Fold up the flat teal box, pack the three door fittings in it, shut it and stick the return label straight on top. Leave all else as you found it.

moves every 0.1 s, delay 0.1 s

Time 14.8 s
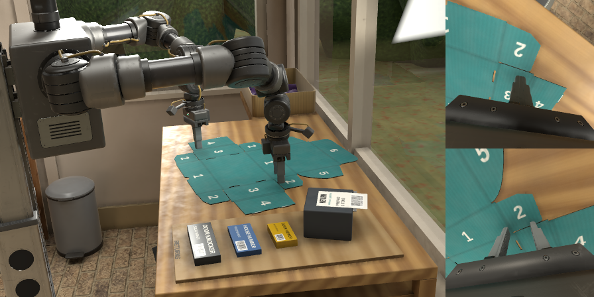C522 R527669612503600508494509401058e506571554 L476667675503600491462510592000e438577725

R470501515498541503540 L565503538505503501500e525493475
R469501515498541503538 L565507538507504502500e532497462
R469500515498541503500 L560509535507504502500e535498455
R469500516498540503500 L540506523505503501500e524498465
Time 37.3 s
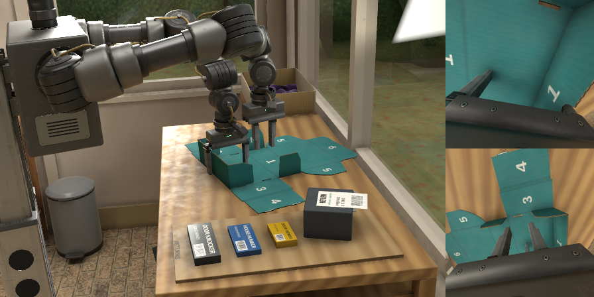C522 R523646613500600500408499461044e504555558 L493672636501600500408501461109e463573679

R548515520500500499540
R532526513500500499540
R516536507500500500522
R506542502
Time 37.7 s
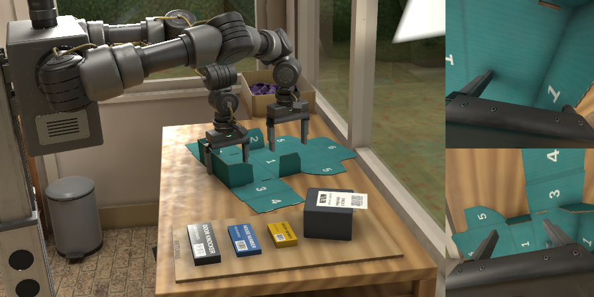C522 R538653619500600500408500462105e499565576 L493672636501600500408501461109e463573679

R502540500
R502528500
hold
hold
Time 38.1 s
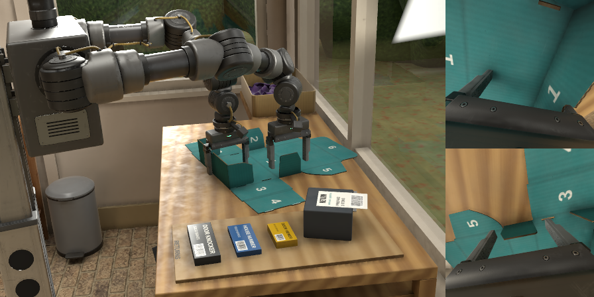C522 R537663619500600500408500462102e499572576 L493672636501600500408501461109e463573679

hold
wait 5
R505505501
R505505502
hold
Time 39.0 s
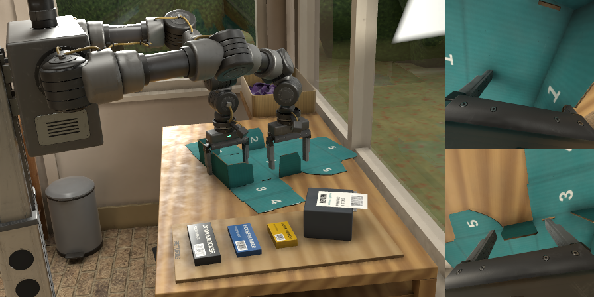C522 R538663619500600500408500462102e499572576 L493672636501600500408501461109e463573679

hold
hold
R498502498500499500492
R492499496500499500490
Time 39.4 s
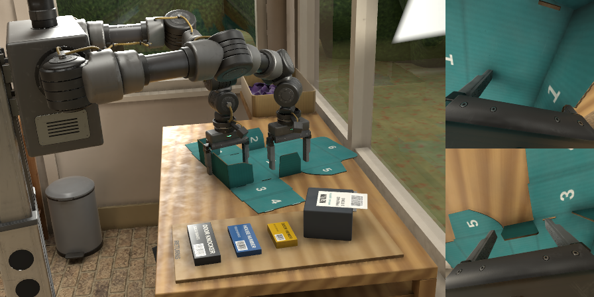C522 R538664619500600500408500461102e500572576 L493673636501600500408501461109e463573679

R488491494
R486485493
R483483492500500502497
R479486491500500502489
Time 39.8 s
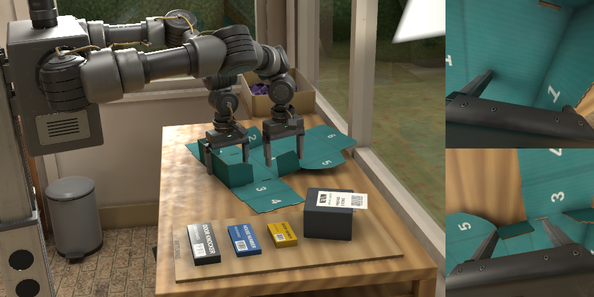C522 R533659617502600501408502461091e503565567 L493673636501600500408501461109e463573679

R476490489e505484479
R474495488499500503492
R473500488
R473505488498500503492
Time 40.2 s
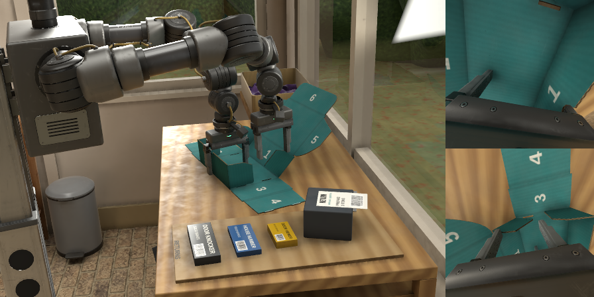C522 R523652613503600501408503461076e505559558 L493673636501600500408501461109e463573679

R476510489
R480513491499500503496
R487514495499500504500
R494513499 L500513501
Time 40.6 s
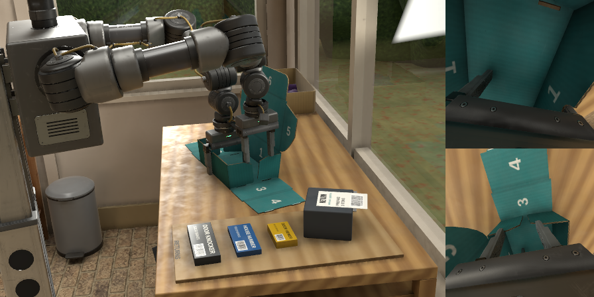C522 R514654610502600501408503461064e506560554 L493673636502600500408502461110e463573679

R496514500 L500502501
L500485502
L499460504498500505500
L497439507499500502500
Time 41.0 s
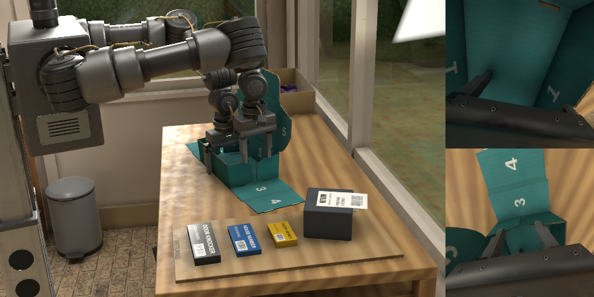C522 R514654610502600501408502461063e506560554 L493671636500600500408500461110e463572680

L492433515500503500500
L487441527500508500460
L480464545501515500460e477466544
L475487560500521500460e471480555
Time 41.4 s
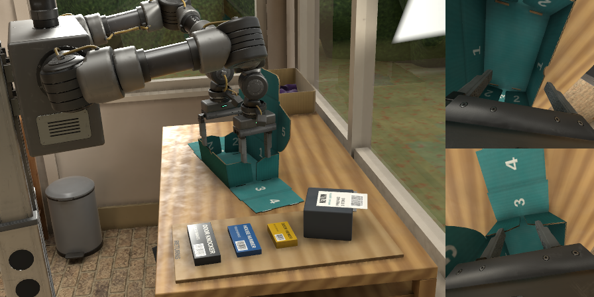C522 R513654610500600501408500461063e506560555 L489646643501600500405501467110e457553693

L471501569500526501500e467491559
L473506570501528501500e464496558
L477510568502533499500e464498550
L482514564503538498460
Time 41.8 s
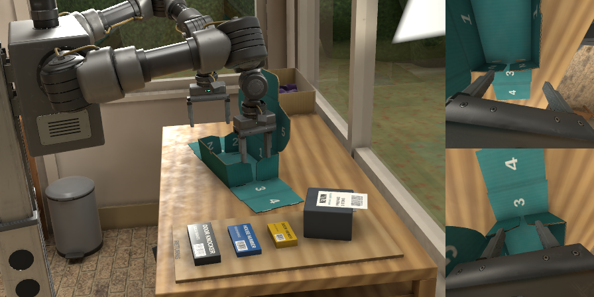C522 R513654610500600500408500461063e506560554 L478646669501600500400501502087e444550715

L486517561504541497460
L489520559505543497460
L492523553505543496460
L495527548505543497463e471520529
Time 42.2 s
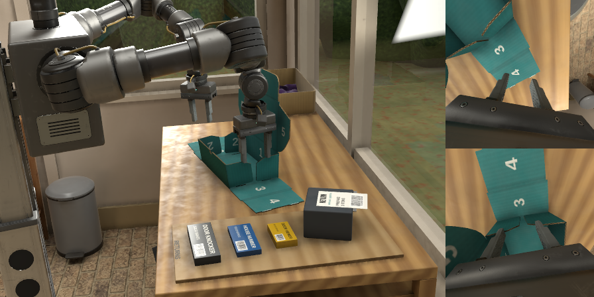C522 R513654610500600500408500461063e506560554 L473652693506600503416504554030e431554730

L502537537506543497500e482528520
L509543525506541498500e495536510
R499513498 L509533512505527499500
L506515504502512499500
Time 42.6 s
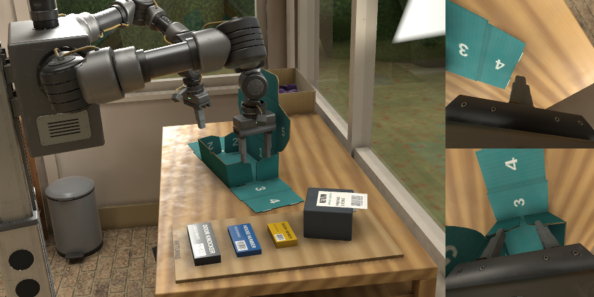C522 R513654610500600500408500461063e506560554 L473666706512599505456501590000e426565736

hold
hold
L502500499
hold
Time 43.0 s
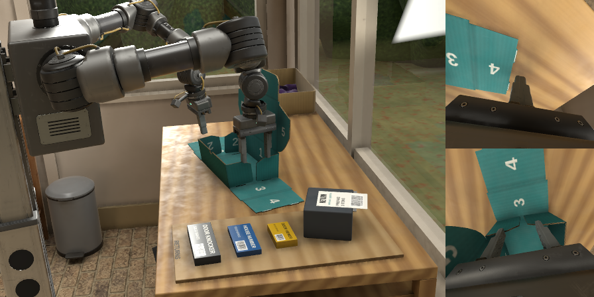C522 R513654610500600500408500461063e506560554 L474668706513599505461500592000e426565736

hold
L503501499
hold
L503501499
hold
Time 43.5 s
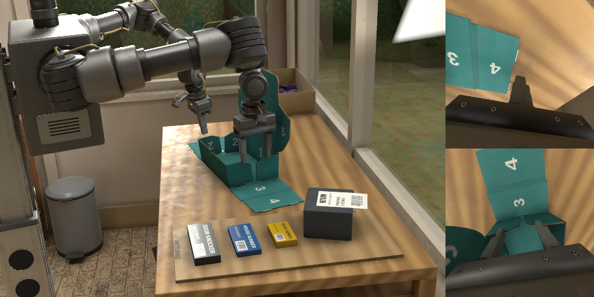C522 R513654610500600500408500461063e506560554 L474668706513599505461500592000e427565735

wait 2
R500513499499501501500 L506507503500501501500
R500513500499503501500 L509512505500502501500
L509515505500502500500
L506514502500502500500
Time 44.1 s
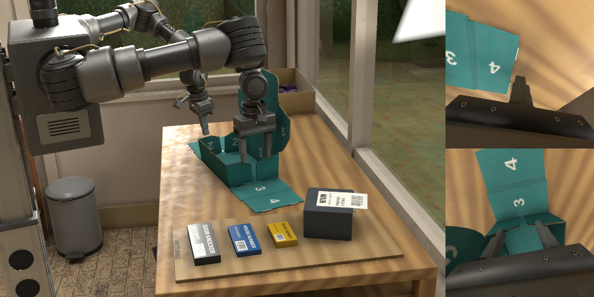C522 R513654610500600500407500462063e506560555 L476670707513599505462500592000e428567735

L505509498
L505504493
L506503490
L506501488
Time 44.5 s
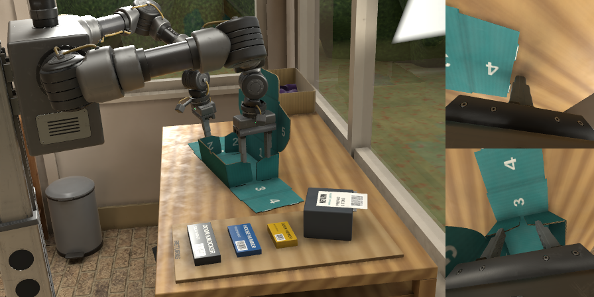C522 R513654610500600500407500463063e506560555 L477673707513599505464500593000e429569734

L506495489
L505487494
L506478491
L507474487
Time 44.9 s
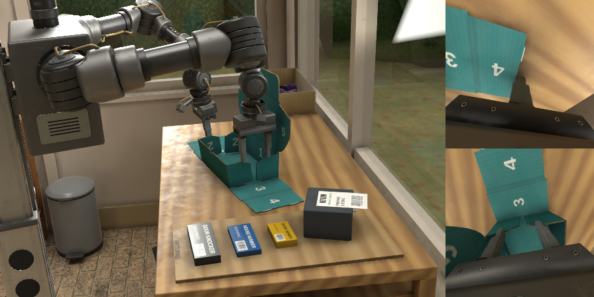C522 R513654610500600500407500463063e506560555 L478671705513599506463499593000e431568732

L509473482
L509478482
L504492496
L497507513
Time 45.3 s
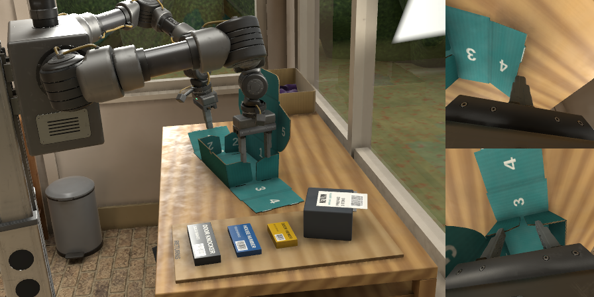C522 R513654610500600500407500464063e506560555 L480660700513599506463499593000e432561731

L493521522e486510512
L495526519
L498528511
R501513498 L500524504
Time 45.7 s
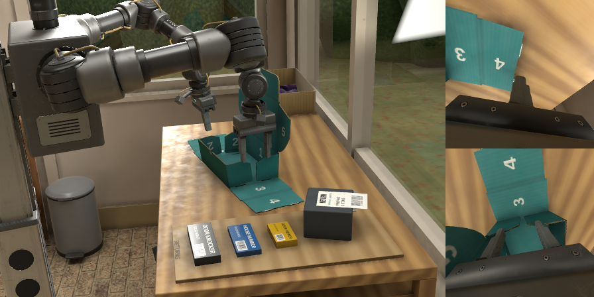C522 R513654610500600500407500464063e505561555 L477666706513599505464500593000e428564734

L501517500
hold
L502502500
hold
